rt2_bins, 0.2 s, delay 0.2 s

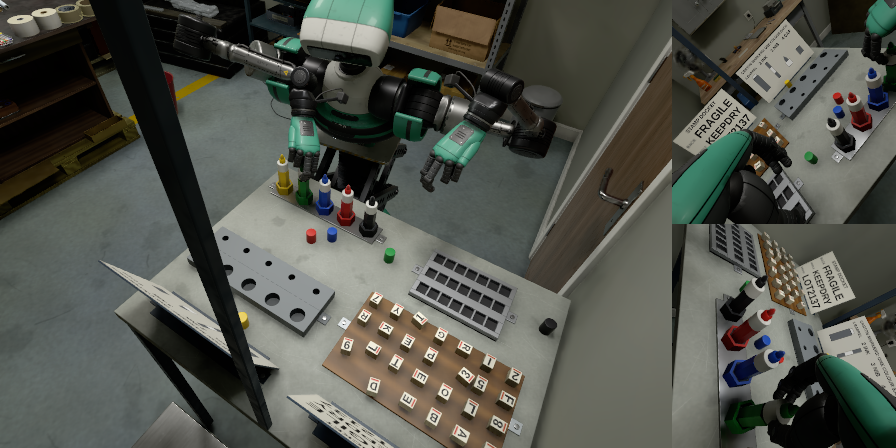R 407 9 970, 14 -17 -98, 76 65 0, 21, tips 15 28 124, 24 63 125, 6 64 125, -11 43 55, -22 42 50. L 386 340 1062, 0 0 -100, -91 42 0, 47, tips 15 -16 125, 24 -78 126, 7 -77 125, -10 -40 66, -21 -39 60. Base. Camera 1084 399 1639, -61 -26 -75, -43 90 3

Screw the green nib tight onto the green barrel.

0 129 128 128 127 126 54 240 128 128 128 128 128 128 128 128 128 128 128 128 128 128 128 128 128 128 128 128 128 132 128 128 128 128 128 128 128 128 128 128 128 128 128 128 128 128 128 128
